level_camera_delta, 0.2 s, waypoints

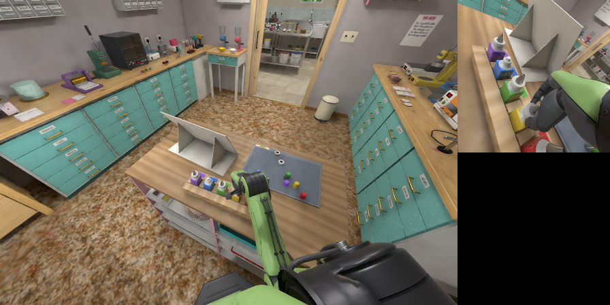R 34 594 350, 0 100 0, -27 0 96, 16, tips 13 25 125, 17 66 126, 6 44 70, -10 41 62. Base. Head -17 46. Camera 709, 0 72 70, 100 0 0

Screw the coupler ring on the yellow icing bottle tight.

R500500500500500500499t504499499i497502500m500500500r500500500 B500500500
